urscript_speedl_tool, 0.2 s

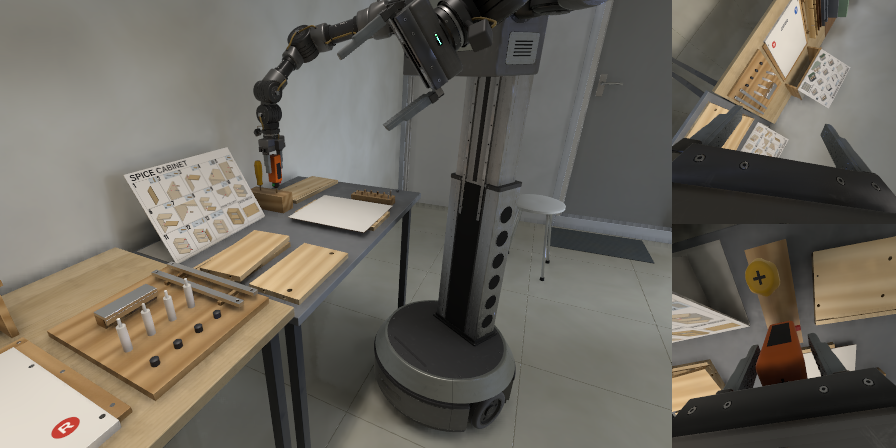R -255 365 1398, 0 100 0, 47 0 88, 65. L 49 31 555, -82 57 -7, -57 -82 -5, 110. Base. Camera 1279, -1 40 91, 100 3 0

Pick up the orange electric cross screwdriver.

speedl(in_tool([0.002, -0.002, 0.015, 0.04, 0.00, -0.04]), a=5) # right
rq_move(103) # right
speedl(in_tool([0.000, 0.000, 0.000, 0.00, 0.00, 0.00]), a=5) # left
rq_move(0) # left
set_base([0.000, 0.000, 0.00])
